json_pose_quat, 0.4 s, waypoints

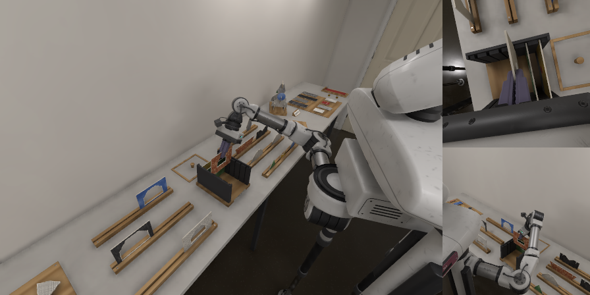R 611 -254 183, 20 42 -88, 91 -42 0, 2. Base. Camera 444 440 753, 19 -78 -60, -96 -26 3
{"arm": {"position": [0.611, -0.254, 0.183], "rotation": [0.129, -0.819, -0.521, -0.204], "gripper": 0.002}, "base": [0.000, 0.000, 0.000]}

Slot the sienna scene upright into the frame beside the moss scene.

{"arm": {"position": [0.612, -0.253, 0.131], "rotation": [0.127, -0.819, -0.522, -0.200], "gripper": 0.000}}
